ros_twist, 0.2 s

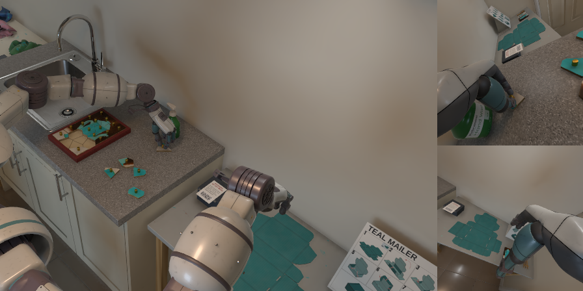R 606 -571 1354, 0 0 -100, 100 0 0, 119, tips 21 -14 152, 30 130 154, 6 130 155. L 883 180 940, -1 0 -100, -31 95 0, 0, tips 22 -42 153, 25 -71 155, 9 -54 90. Base. Camera -73 -968 2286, 57 49 -66, 71 -70 10

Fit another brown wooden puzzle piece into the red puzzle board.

right_twist: {linear: {x: 0.000, y: 0.000, z: 0.000}, angular: {x: 0.00, y: 0.00, z: 0.00}}
right_gripper: {position: 0.119}
right_thumb: {thumb_x: 0.000, thumb_y: 0.000, thumb_z: 0.000}
right_index: {index_x: 0.000, index_y: 0.000, index_z: 0.000}
right_middle: {middle_x: 0.000, middle_y: 0.000, middle_z: 0.000}
left_twist: {linear: {x: -0.006, y: 0.007, z: 0.085}, angular: {x: 0.00, y: 0.00, z: 0.00}}
left_gripper: {position: 0.000}
left_thumb: {thumb_x: -0.003, thumb_y: -0.005, thumb_z: -0.002}
left_index: {index_x: 0.000, index_y: 0.000, index_z: 0.000}
left_middle: {middle_x: -0.004, middle_y: -0.001, middle_z: -0.010}
cmd_vel: {linear: {x: 0.000, y: 0.000}, angular: {z: 0.00}}
